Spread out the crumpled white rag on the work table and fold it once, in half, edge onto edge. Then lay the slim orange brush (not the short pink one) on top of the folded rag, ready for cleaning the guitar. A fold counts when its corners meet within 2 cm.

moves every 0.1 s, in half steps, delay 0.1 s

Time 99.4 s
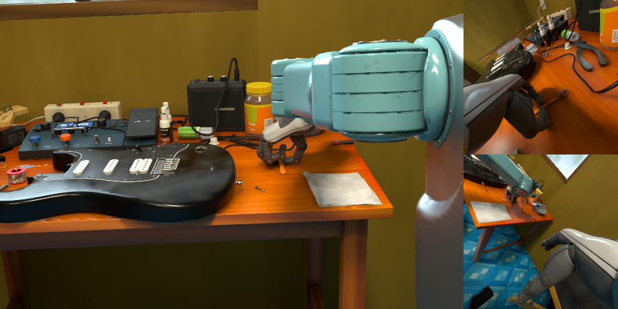C519 R627563504500600500455500589096t515488623i521606624m504606625e708533465 L523614555500598520600500502002t518466606i519443608m507456565e526553477

L500458500
L504448492
L512444482500502500500
L532460460500506500500
L548480436500512500500e444490484
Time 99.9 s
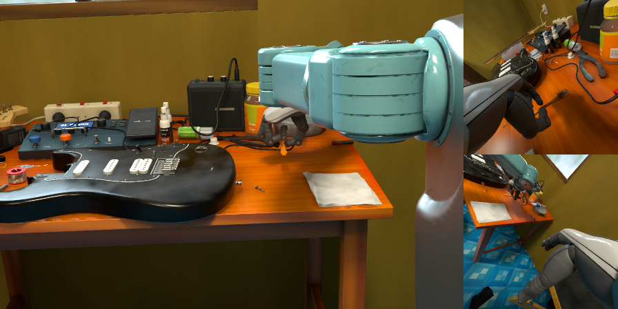C519 R627563504500600500455500589096t515488623i521606624m504606625e708533465 L524602553500598521600500501002t518466606i519443608m507456565e521547477

L558494418500514500500
L564498410500516500500
L568502408498516500500
L566504410498514500500e486498494
L554510424498512500500e496488500
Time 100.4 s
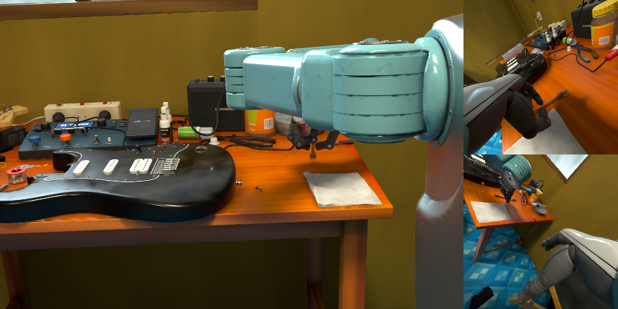C519 R627563504500600500455500589096t515488623i521606624m504606625e708533465 L539599533502598522599501488002t518466606i519443608m507457565e509548472

L542520442498510500500e502488502
L526538464498506500500e508496504
L514550482e508508502
L504548494
L500538500
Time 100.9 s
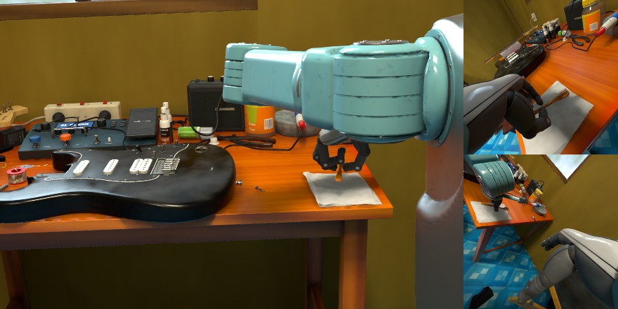C519 R627563504500600500455500589096t515488623i521606624m504606625e708533465 L549606519503598521598501481002t518466606i519443608m507457565e509547473

L500528502
L500522500
hold
L500504500
hold
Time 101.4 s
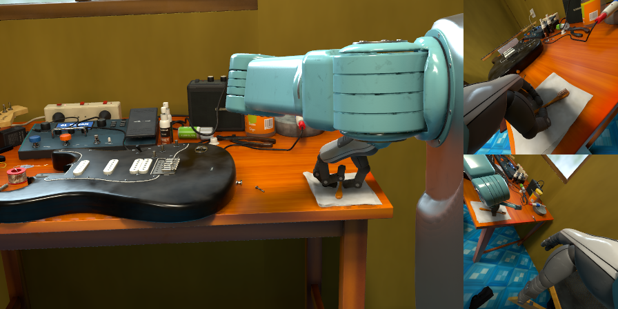C519 R627563504500600500455500589096t515488623i521606624m504606625e708533465 L549613519503598521598501481002t518466606i519443608m507457565e510550472

hold
Lt500499500i500503499
Lt501500500i500501500
Lt500501500i500499500
Lt500502500i500498500
Lt500503500i500497500
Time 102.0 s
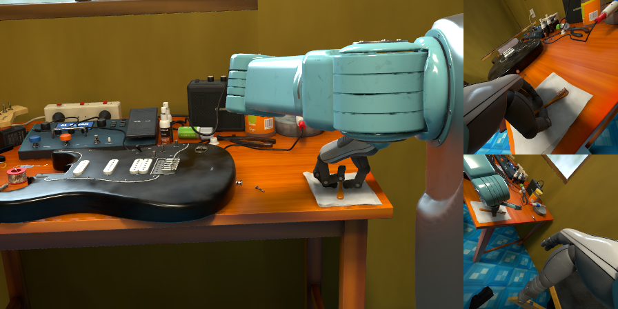C519 R627563504500600500455500589096t515488623i521606624m504606625e708533465 L549613519503598521598501481002t518467607i519443608m507457565e510551472

Lt499506500i499492499m500500504
Lt499503500m500500506
Lm500500506
Lm500500505
hold
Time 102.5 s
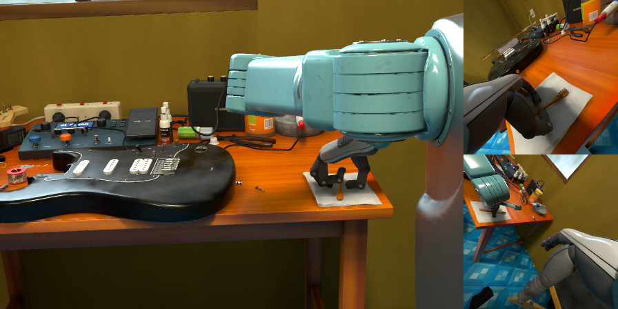C519 R627563504500600500455500589096t515488623i521606624m504606625e708533465 L549613519503598521598501481012t517472607i518434607m507457570e510551472

Lm500500502
hold
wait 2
L500488500
L500466500
L498446500
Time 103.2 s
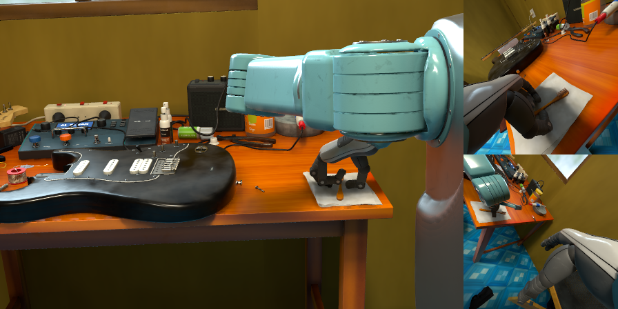C519 R627563504500600500455500589096t515488623i521606624m504606625e708533465 L549612519503598521598501481012t517472607i518434607m507457574e510550473

L496436496e488464500
L488436492498508500500e478450496
L476442486496524504500e460440484
L464448478492538506500e444444470
L454452470490546506500e428454454
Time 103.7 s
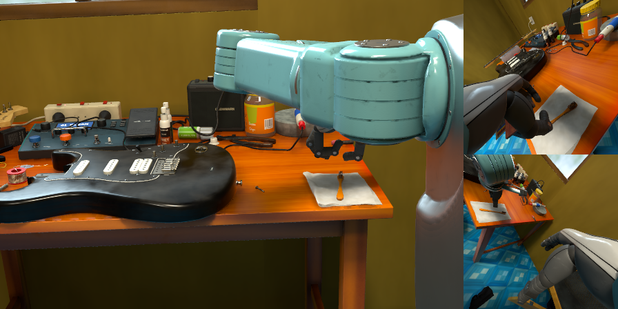C519 R627563504500600500455500589096t515488623i521606624m504606625e708533465 L546597518504598520596501473012t517472607i518434607m507457574e504539471

L448456468488550506500
L446456468488552508500
L446454466490552508500
L446454466490552508500
L446454466488552508500
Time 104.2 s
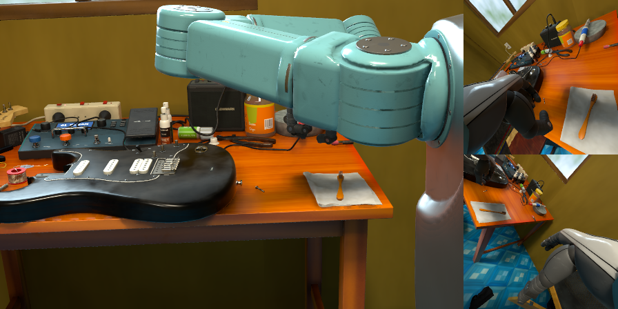C519 R627563504500600500455500589096t515488623i521606624m504606625e708533465 L533585509504600509575503433012t517472607i518434607m507457574e484530456

L448454466488552506500
L460464474492542504500
L478484488496522504500
hold
L500500500
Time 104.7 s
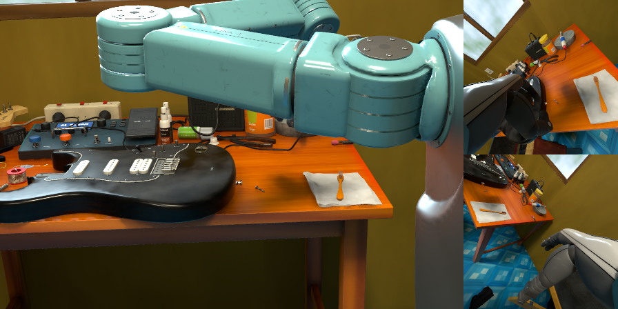C519 R627563503500600500455500589096t515488623i521606624m504606625e708533465 L522575502500600501544500410012t517472607i518434607m507457574e472529437

hold
hold
hold
hold
hold
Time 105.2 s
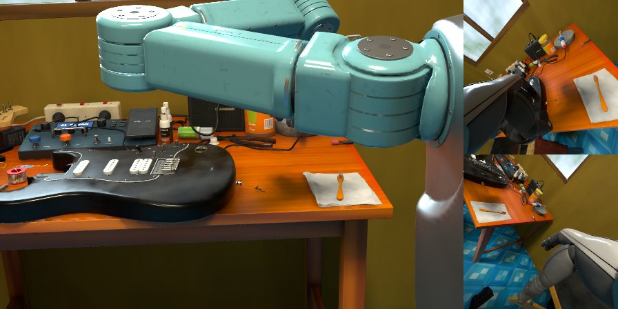C519 R627563504500600500455500589096t515488623i521606624m504606625e708533465 L522575501500600500544500410012t517472607i518434607m507457574e472529437

hold
hold
hold
hold
hold
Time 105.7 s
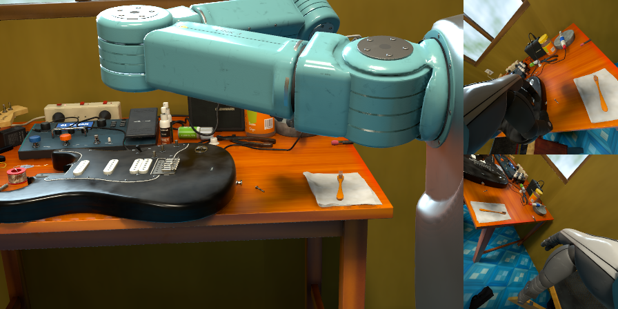C519 R627563504500600500455500589096t515488623i521606624m504606625e708533465 L522575501500600500544500410012t517472607i518434607m507457574e472529437

done
